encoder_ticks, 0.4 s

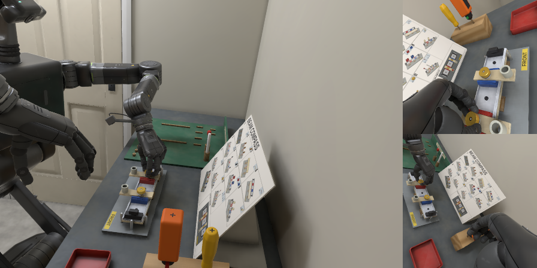R joints 108 57 -69 72 107 -92 -28, 518 -351 312, 0 0 -100, 64 77 0, 64, tips 14 7 124, 21 86 126, 4 87 126, -13 87 122, -27 89 109. L joints 98 33 -99 108 63 -57 52, 495 34 75, 0 1 -100, -84 54 0, 15, tips 16 -28 124, 24 -57 125, 5 -61 125, -10 -42 56, -22 -42 51. Torso joints 267. Base. Camera 846 -651 593, -23 87 -43, 94 31 11
3277,2698,1262,2867,3271,1003,1724,64,14,7,124,21,86,126,4,87,126,-13,87,122,-27,89,109,3168,2427,926,3275,2770,1395,2634,15,16,-28,124,24,-57,125,5,-61,125,-10,-42,56,-22,-42,51,267,0,0,2048

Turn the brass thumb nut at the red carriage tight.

3277,2697,1261,2866,3270,1003,1724,64,15,7,124,21,86,126,4,87,125,-13,87,121,-27,89,109,3166,2438,928,3257,2819,1435,2528,1,16,-60,111,21,-43,118,5,-45,118,-10,-42,57,-21,-41,51,267,0,0,2048
